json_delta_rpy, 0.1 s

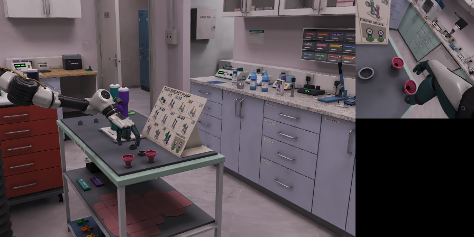R 294 -778 113, -1 -9 -100, 7 -99 8, 71, tips 15 4 125, 24 90 126, 7 90 125, -10 40 67, -21 39 60. Base. Camera -872 -1688 613, 84 48 -26, 49 -87 0

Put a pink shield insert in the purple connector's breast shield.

{"arm": {"position": {"x": -5.3, "y": -3.4, "z": -6.3}, "rotation": {"roll": 1.3, "pitch": -0.3, "yaw": -0.9}}}
